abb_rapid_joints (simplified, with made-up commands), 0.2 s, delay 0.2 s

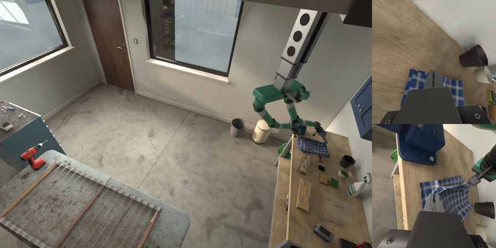R joints -65 37 53 5 -46 -66, 247 364 942, 24 66 -71, 70 39 60, 4. L joints 51 26 69 25 -52 19, 420 587 938, 68 31 -66, 73 -32 60, 2. Torso joints 372. Base. Camera 1089 -1483 2569, -65 29 -70, 38 93 3
T_ROB_R: MoveAbsJ [-64.9,37.1,53.3,5.0,-46.1,-65.8], v10, fine, tool0;
T_ROB_R: g_MoveTo 3.8;
T_ROB_L: MoveAbsJ [50.8,26.4,68.6,25.0,-52.1,19.3], v10, fine, tool0;
T_ROB_L: g_MoveTo 2.0;
Set_torso [371.6];
Set_base [0.0,0.0,0.0];

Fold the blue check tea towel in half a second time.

T_ROB_R: MoveAbsJ [-67.7,39.9,43.7,3.0,-39.6,-78.7], v200, fine, tool0;
T_ROB_R: g_MoveTo 0.0;
T_ROB_L: MoveAbsJ [52.0,27.5,65.1,21.7,-51.5,33.8], v80, fine, tool0;
T_ROB_L: g_MoveTo 0.0;
Set_base [0.2,-0.1,0.0];
